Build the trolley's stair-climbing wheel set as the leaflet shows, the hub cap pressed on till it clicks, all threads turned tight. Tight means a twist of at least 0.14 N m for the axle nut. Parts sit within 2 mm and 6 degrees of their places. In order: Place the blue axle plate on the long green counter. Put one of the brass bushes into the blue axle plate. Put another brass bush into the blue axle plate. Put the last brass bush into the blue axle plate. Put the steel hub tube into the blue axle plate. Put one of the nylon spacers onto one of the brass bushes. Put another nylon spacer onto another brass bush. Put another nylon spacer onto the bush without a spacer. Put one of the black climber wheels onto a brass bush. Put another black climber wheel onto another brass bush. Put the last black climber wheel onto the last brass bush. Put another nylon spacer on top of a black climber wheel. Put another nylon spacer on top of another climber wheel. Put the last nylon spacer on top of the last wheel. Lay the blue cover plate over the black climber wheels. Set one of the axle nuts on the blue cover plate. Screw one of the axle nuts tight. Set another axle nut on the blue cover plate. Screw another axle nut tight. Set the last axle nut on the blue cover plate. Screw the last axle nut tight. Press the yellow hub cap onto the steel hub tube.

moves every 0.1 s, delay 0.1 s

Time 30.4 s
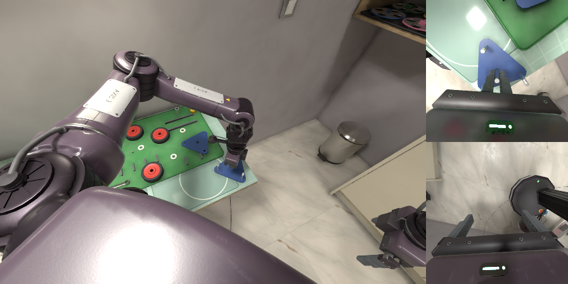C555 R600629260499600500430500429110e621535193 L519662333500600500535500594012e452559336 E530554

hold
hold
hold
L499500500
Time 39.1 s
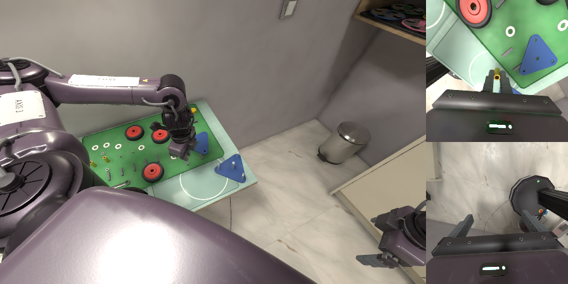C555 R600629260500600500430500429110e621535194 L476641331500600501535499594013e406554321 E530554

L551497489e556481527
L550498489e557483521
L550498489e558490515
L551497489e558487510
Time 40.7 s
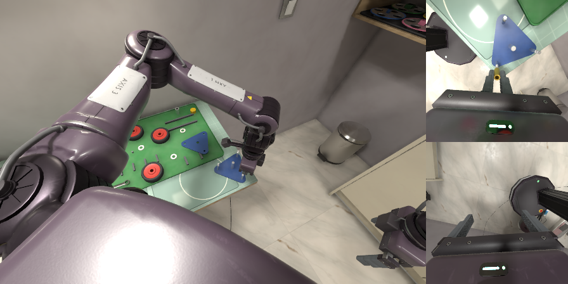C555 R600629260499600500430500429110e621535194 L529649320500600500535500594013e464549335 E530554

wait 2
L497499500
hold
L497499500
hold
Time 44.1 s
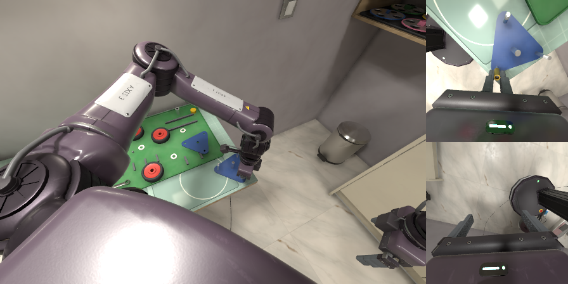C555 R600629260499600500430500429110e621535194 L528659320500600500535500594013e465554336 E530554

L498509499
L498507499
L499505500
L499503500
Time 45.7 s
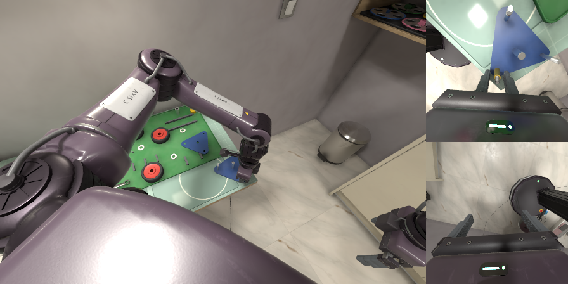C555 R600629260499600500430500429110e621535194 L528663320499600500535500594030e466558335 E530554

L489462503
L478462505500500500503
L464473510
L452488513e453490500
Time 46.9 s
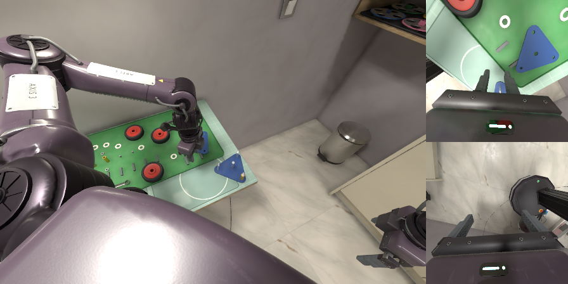C555 R600629260499600500430500429110e621536194 L476647336500600500535500594033e412547325 E530554

L447501509e461510466
L446501507
L447500505
L447500503
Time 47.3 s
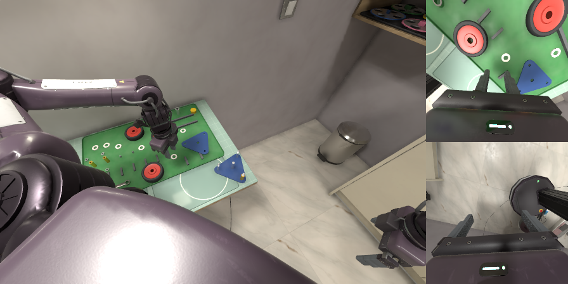C555 R600629260499600500430500429110e621535194 L452647340501600500535500594033e394551309 E530554

L446501502
L446501500e482504465
L447500500e486498468
L446500499e489498470
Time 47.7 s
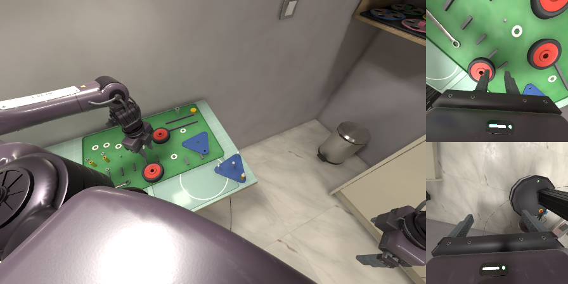C555 R600629260499600500430500429110e622535194 L429648341501600500535500594033e383556291 E530554

L447501500e492495476
L447501500e494491480
L447500499
L447500499
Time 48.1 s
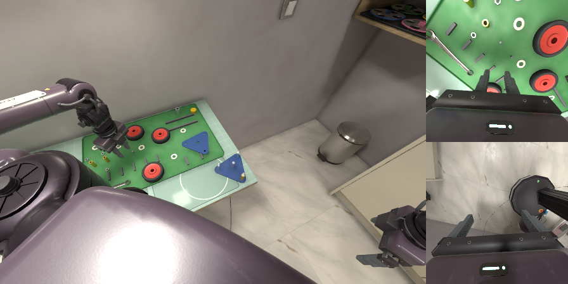C555 R600629260500600500430500429110e622535194 L405648341501600500535500594033e379553279 E530554

L450503500
L455507499
Re500500502 L468512499e500502500
L482514499
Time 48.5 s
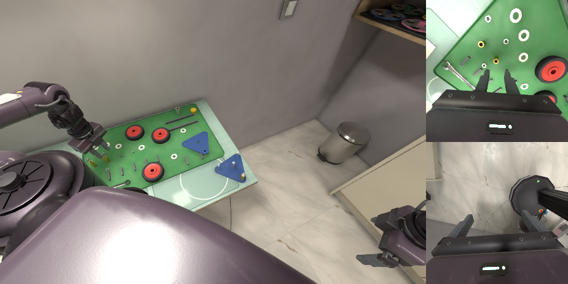C555 R600629260500600500430500429110e622535194 L383651341501600500535500594033e378551275 E530554

L493508499
hold
L501499499
hold
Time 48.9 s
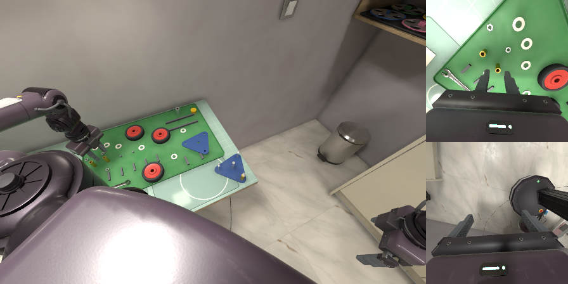C555 R600629260500600500430500429110e622535194 L380654341500600500535500594033e378552275 E530554

L500499499
hold
L501499499
L502499498
hold
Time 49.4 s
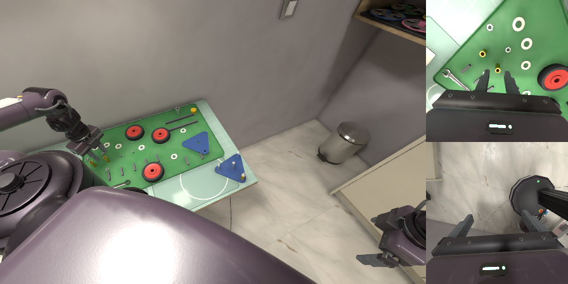C555 R600629260500600500430500429110e622535194 L381654342500600500535500594033e378552275 E530554

hold
hold
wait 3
L501507500
L501515500
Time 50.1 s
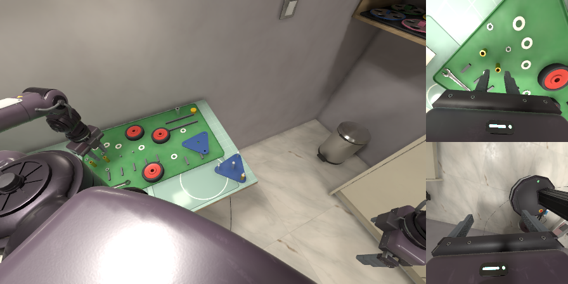C555 R600629260500600500430500429110e622535194 L381655342500600500535500594033e378552275 E530554

L501517500
L500515499
L500511498
L500507499
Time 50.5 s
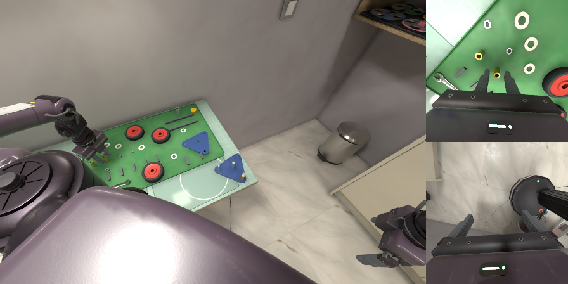C555 R600629260500600500430500429110e622535194 L381662342500600500535500594033e379553279 E530554

hold
hold
L500499498500500500467
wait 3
L501499499
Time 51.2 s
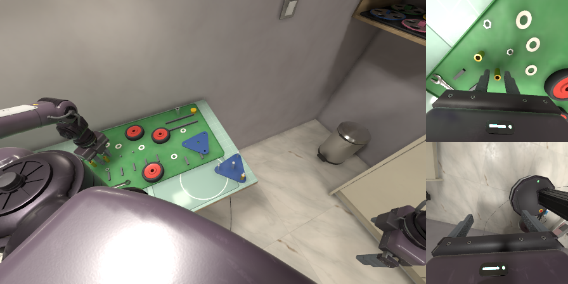C555 R600629260500600500430500429110e622535194 L381664342500600500535500594033e379553280 E530554

hold
hold
hold
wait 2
L500485499
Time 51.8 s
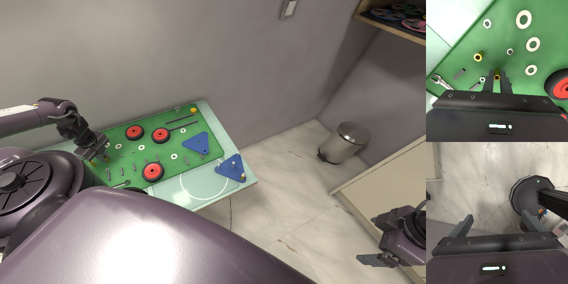C555 R600629260500600500430500429110e622535194 L381664342500600500535500594013e379553280 E530554

L501471499
L506461498e497500484
L515458499e498497487
L530467500e501487500
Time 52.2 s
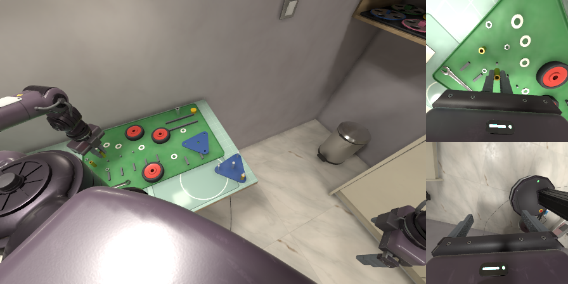C555 R600629260500600500430500429110e622535194 L383651342500600500535500594013e378552275 E530554

L543480501500500500500e503483510
L551490502e504488516
L552496501e504499518
L552498501
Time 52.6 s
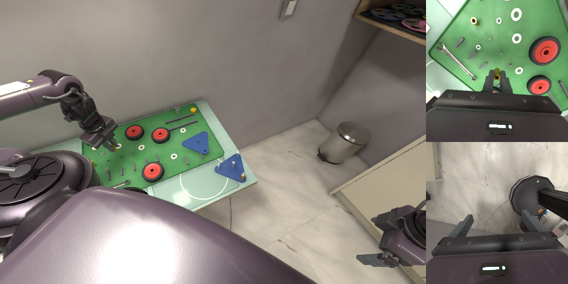C555 R600629260500600500430500429110e622535194 L402643343500600500535500594013e378547277 E530554

L552498501
L552498501
L551498500
L551498501
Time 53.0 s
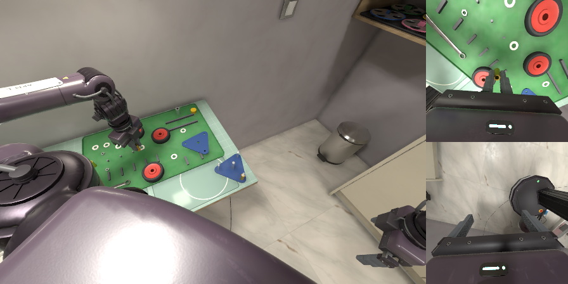C555 R600629260500600500430500429110e622535194 L425643343500600501535500594013e381549287 E530554

L551498501
L552498501
L551498500
L551498501
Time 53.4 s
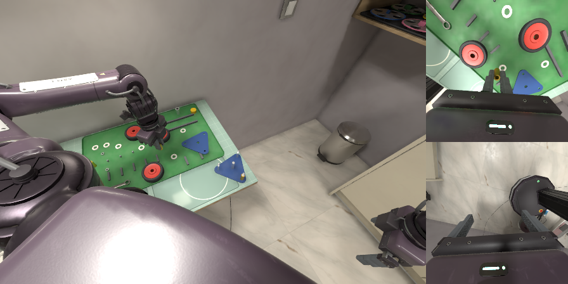C555 R600629260500600500430500429110e621535194 L448642344500600500535500594013e388552302 E530554

L551498501e532504538
L551498501e538503537
L551497501e540502534
L551498500e543495532
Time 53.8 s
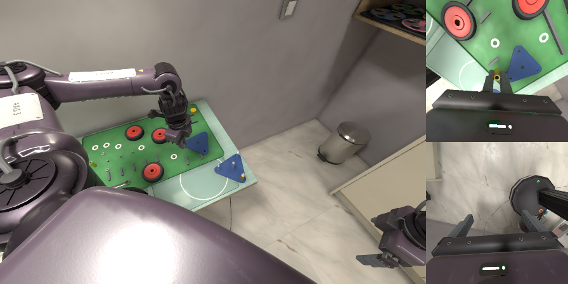C555 R600629260500600500430500429110e621535194 L471642345500600500535500594013e402555318 E530554

L552498501e547487530
Re500498502 L551498501e550484526
L551497501e551480521
L551497501e554480516
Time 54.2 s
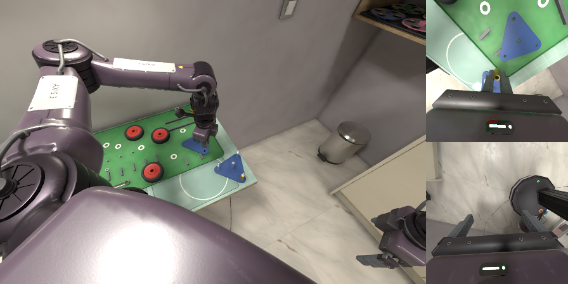C555 R600629260499600500430500429110e621535194 L494641345500600500535500594013e423551331 E530554

L550498501e555487511
L549499501
L547499501
L537506501
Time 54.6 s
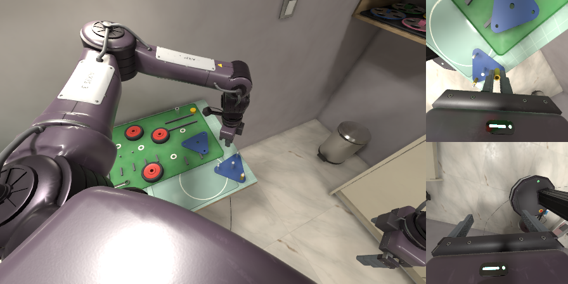C555 R600629260499600500430500429110e621535194 L516640346500600500535500594013e445545336 E530554

L524512500
L510514500
L501513500
L498511500
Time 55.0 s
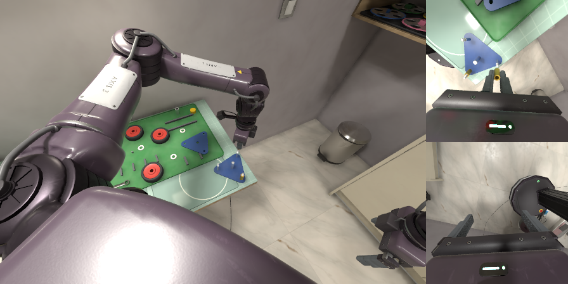C555 R600629260499600500430500429110e620535194 L526646347500600500535500594013e458548336 E530554

L498509499
hold
L499501500
hold
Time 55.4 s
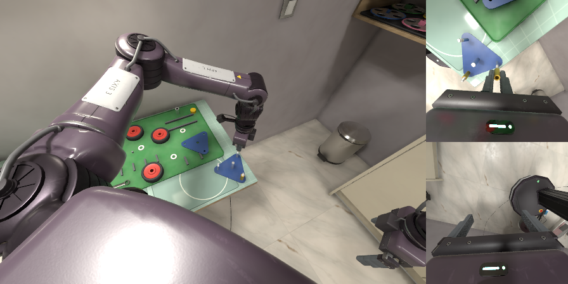C555 R600629260499600500430500429110e621535194 L526649347500600501535499594013e458550336 E530554

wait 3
L498499500
L497499500
hold
hold
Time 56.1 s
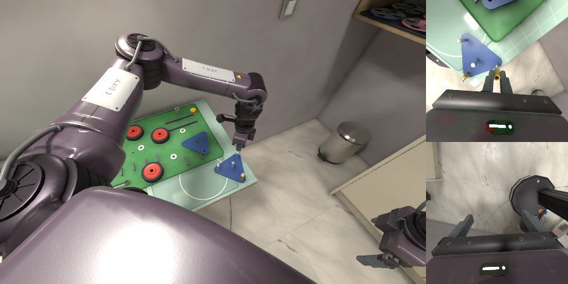C555 R600629260499600500430500429110e621535194 L525649347500600501535499594013e458550336 E530554

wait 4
L499502499
L499504499
L498505499
L498504500
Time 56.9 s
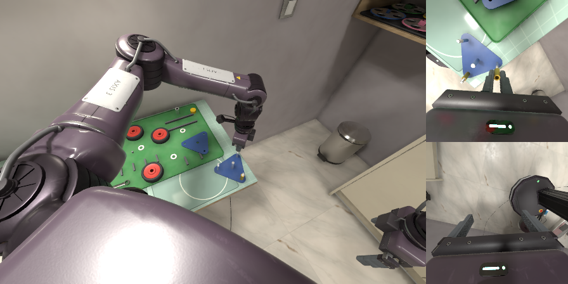C555 R600629260499600500430500429110e621535194 L526650347500600501535499594013e458551336 E530554

L499504500
L499504499499500500500
hold
L499500500
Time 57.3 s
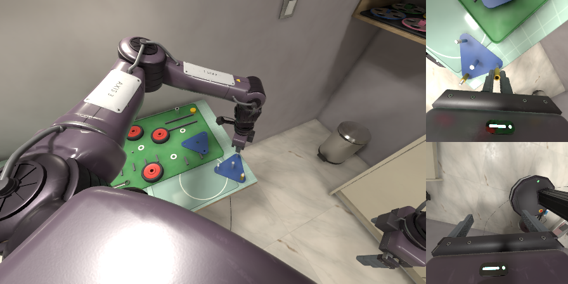C555 R600629260499600500430500429110e621535194 L525652347500600500535500594013e459552336 E530554

hold
hold
L499504499
L499509499
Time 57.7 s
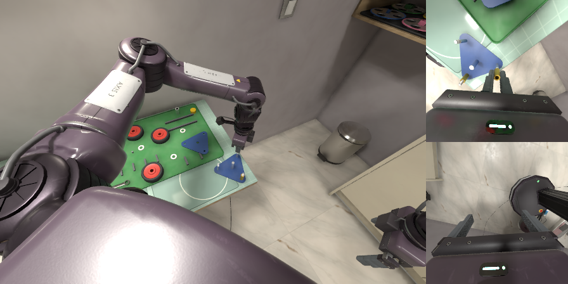C555 R600629260499600500430500429110e621535194 L525653347500600500535500594013e459552336 E530554

L499511499
L499511500
L499514500
L499511499
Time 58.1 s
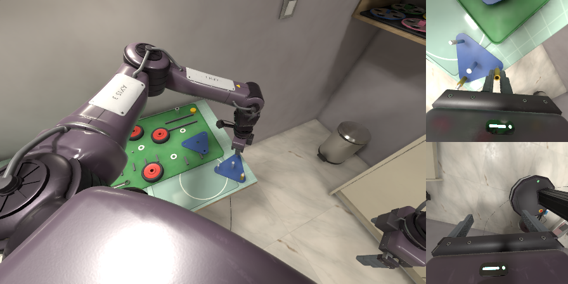C555 R600629260499600500430500429110e621535194 L525658347500600500535500594013e460555336 E530554

L498510499e505502499
L498510499
L499508499
L499506499
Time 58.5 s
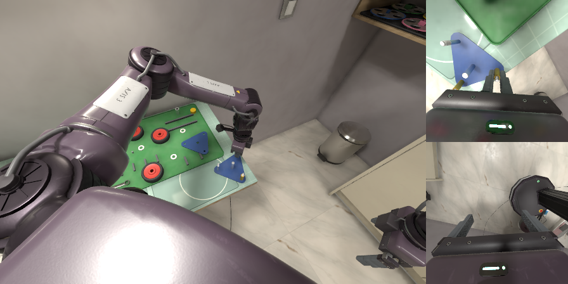C555 R600629260499600500430500429110e621535194 L525663347500600500535500594013e461557336 E530554

L499503500
hold
hold
L499501499500500500517
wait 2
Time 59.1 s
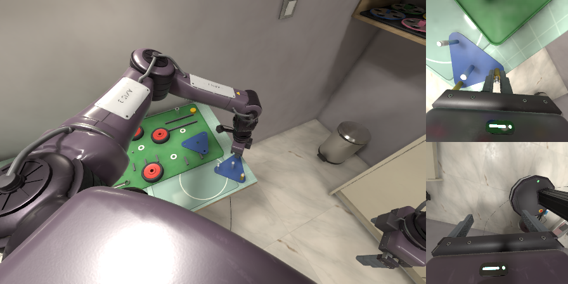C555 R600629260499600500430500429110e621535194 L525664347500600500535500594013e462558336 E530554

hold
hold
hold
hold
hold
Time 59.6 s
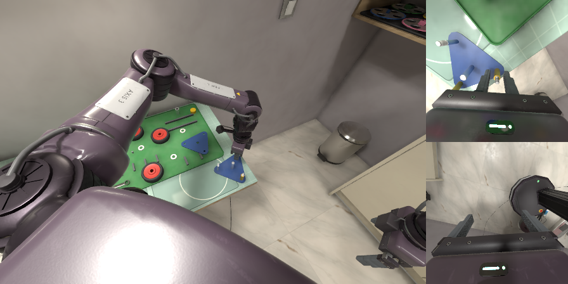C555 R600629260499600500430500429110e621535194 L525664347500600500535500594030e462558335 E530554

L499485500
L497471500
L489462499501501500500
L479461498500502500503
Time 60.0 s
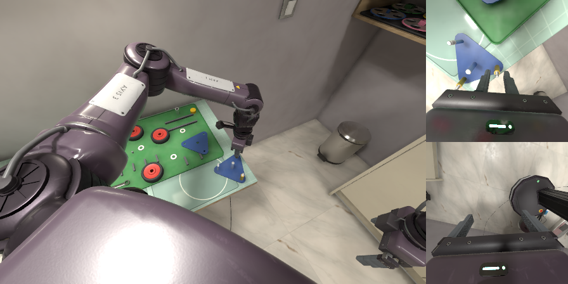C555 R600629260499600500430500429110e621535193 L524656347500600500535500594030e460555336 E530554

L464472497500503500500
L452486496500504500500
L447496496499504500500e454493494
L447500496499505500500e453495491
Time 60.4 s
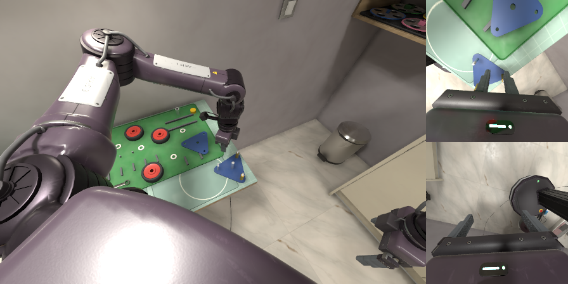C555 R600629260499600500430500429110e621535194 L508646346500600500540500592033e443548336 E530554

L447501495500506500500e455498488
Re501497504 L447501495500506500500e454500483
L447502495500506501500
L447501496500506501500
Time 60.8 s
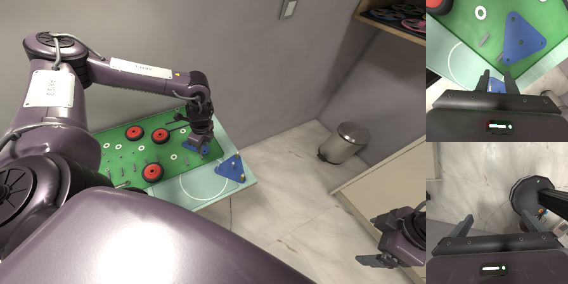C555 R600630260499600500430500429110e621535194 L485647344500600500548500588033e421547330 E530554

L447500496500506500500
L447500495500507500500
L447501495500507500500
L447501495500507501500
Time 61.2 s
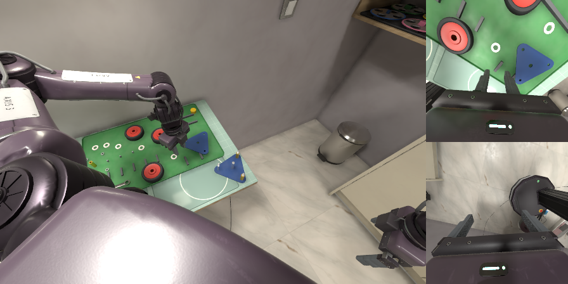C555 R600629260499600500430500429110e621535194 L461647342501600500557500582033e401550317 E530554

L448501496500507501500
L449501495500507500500
L448501495500507500500
L447500495500507501500
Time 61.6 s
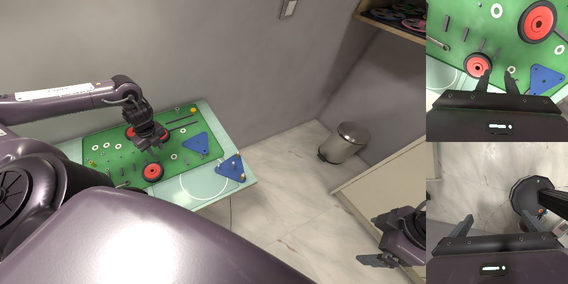C555 R600629260499600500430500429110e621535194 L438648341501600500565500576033e386554298 E530554

L448500495500507501500e486497467
L448501495500507500500e490492471
L448501496501506500500e492493472
L448500496501506500500e494490477
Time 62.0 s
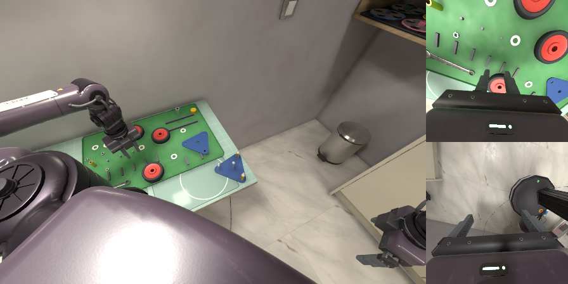C555 R600629260499600500430500429110e622535194 L415648339500600500573500568033e379554282 E530554

L448500495500506501500
L448500495500506501500
L449500496501506500500
L449501495500505500500
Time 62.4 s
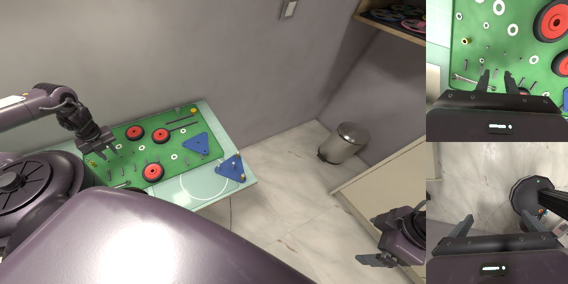C555 R600630260500600500430500429110e622535195 L391649338500600500579500561033e378551272 E530554

L451504495500504500500
L458507496501504500500e500501499
L470511497501503501500
L483513498500502501500
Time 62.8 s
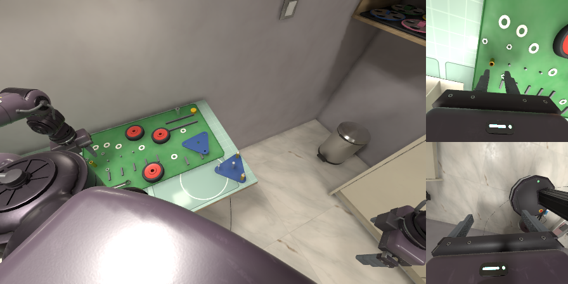C555 R600629260500600500430500429110e622535194 L371651336501600500583499556033e377549270 E530554

L493508498
hold
hold
hold
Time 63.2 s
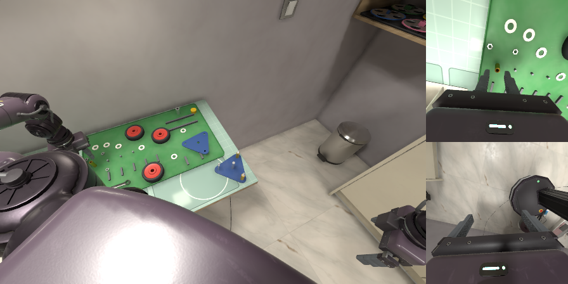C555 R600629260500600500430500429110e622535194 L368654336500600500584500555033e378549272 E530554

hold
hold
L501499499
L502499499
hold
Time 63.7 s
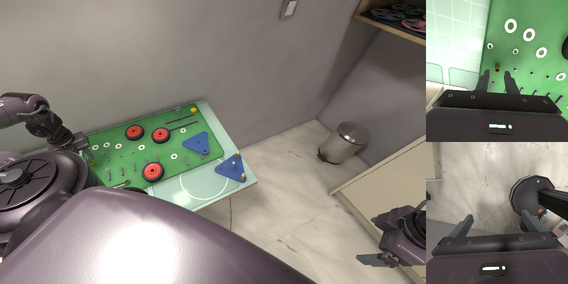C555 R600629260500600500430500429110e622535194 L368654336500600500584500555033e378549272 E530554

L501499498
hold
hold
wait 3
L500507499
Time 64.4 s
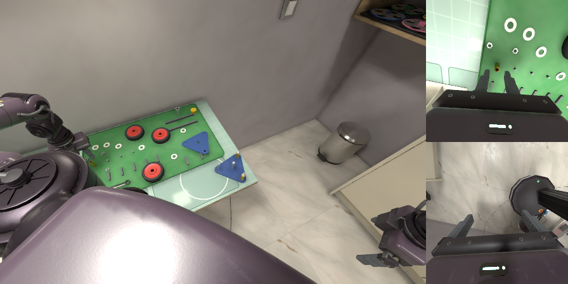C555 R600629260500600500430500429110e622535194 L369654336500600500584500555033e378549271 E530554

L500515500
L500517500
L500515500
L500511499
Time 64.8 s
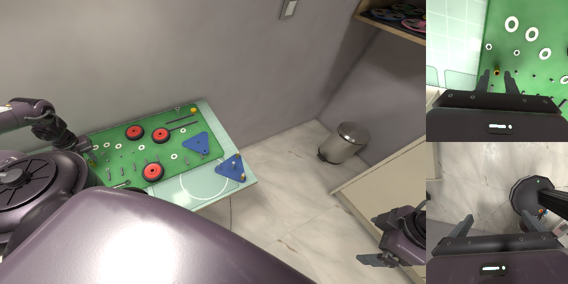C555 R600629260500600500430500429110e622535194 L369660336500600500584500555033e378550274 E530554

L501507499
hold
L500500498
L500499499501500500467
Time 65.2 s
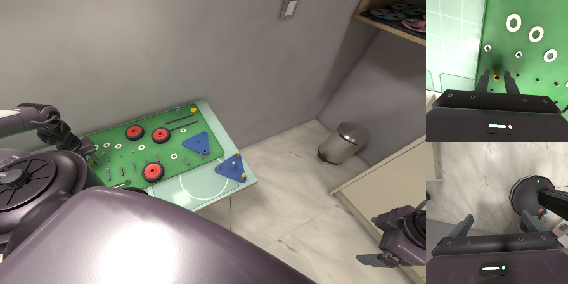C555 R600629260500600500430500429110e622535194 L369664336500600500584500555033e378551276 E530554

hold
hold
hold
hold
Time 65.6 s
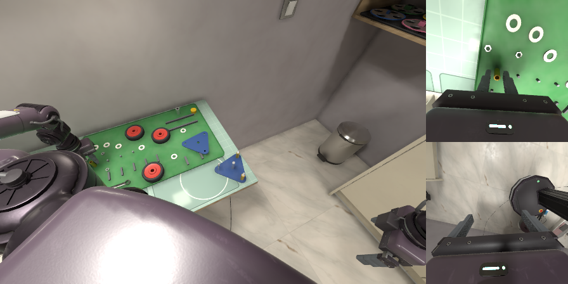C555 R600629260500600500430500429110e622535194 L368664336500600500584500555020e378551276 E530554

hold
hold
hold
L500485498
L501471498e498497486
